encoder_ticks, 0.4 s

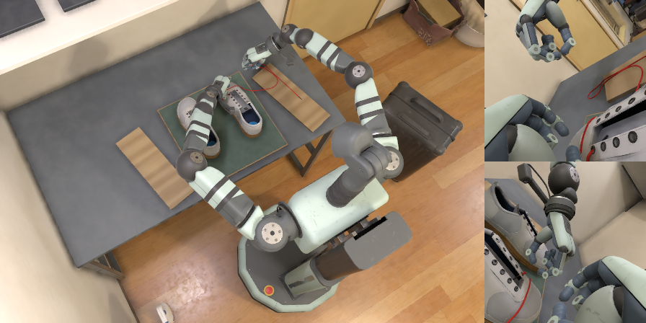R joints 102 24 66 51 24 -53 -101, 645 -91 920, 4 30 -95, 25 92 30, 0, tips 15 31 90, 16 48 92, 6 36 63, -8 34 56. L joints 102 23 60 75 12 -12 -69, 636 10 864, 10 -29 -95, -65 71 -28, 7, tips 14 -26 90, 15 -53 92, 5 -37 63, -8 -34 55. Torso joints 639. Base. Camera -35 455 2260, 26 -23 -94, -52 -85 6
3209,2325,2793,2628,2320,1445,904,0,15,31,90,16,48,92,6,36,63,-8,34,56,3210,2315,2727,2903,2190,1914,1259,7,14,-26,90,15,-53,92,5,-37,63,-8,-34,55,639,0,0,2048

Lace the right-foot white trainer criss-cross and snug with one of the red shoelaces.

3209,2325,2793,2627,2320,1444,904,0,15,31,90,16,48,91,6,36,63,-8,34,55,3294,2278,2739,2999,2342,2079,1426,7,14,-25,90,15,-53,91,5,-36,62,-8,-34,55,639,0,0,2048
